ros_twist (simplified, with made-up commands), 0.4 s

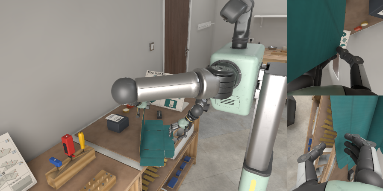R 377 -77 847, 50 27 -82, 73 38 57, 50, tips 0 -35 145, 23 33 146, 0 33 147, -23 33 146. L 553 12 1082, 22 -82 -53, 97 24 3, 2, tips 0 12 145, 23 -8 146, 0 -8 146, -23 -1 144. Base. Camera -87 993 1654, 50 -77 -40, -84 -54 -3

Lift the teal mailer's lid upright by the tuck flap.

right_twist: {linear: {x: 0.067, y: 0.037, z: -0.012}, angular: {x: 0.00, y: 0.00, z: 0.00}}
right_gripper: {position: 0.050}
right_thumb: {thumb_x: 0.000, thumb_y: 0.000, thumb_z: 0.000}
right_index: {index_x: 0.000, index_y: 0.000, index_z: 0.000}
right_middle: {middle_x: 0.000, middle_y: 0.000, middle_z: 0.000}
right_ring: {ring_x: 0.000, ring_y: 0.000, ring_z: 0.000}
left_twist: {linear: {x: -0.002, y: 0.005, z: 0.027}, angular: {x: 0.00, y: 0.00, z: 0.00}}
left_gripper: {position: 0.019}
left_thumb: {thumb_x: 0.000, thumb_y: 0.027, thumb_z: -0.002}
left_index: {index_x: 0.000, index_y: -0.027, index_z: 0.001}
left_middle: {middle_x: 0.000, middle_y: -0.027, middle_z: 0.001}
left_ring: {ring_x: 0.000, ring_y: -0.044, ring_z: 0.004}
cmd_vel: {linear: {x: 0.000, y: 0.000}, angular: {z: 0.000}}
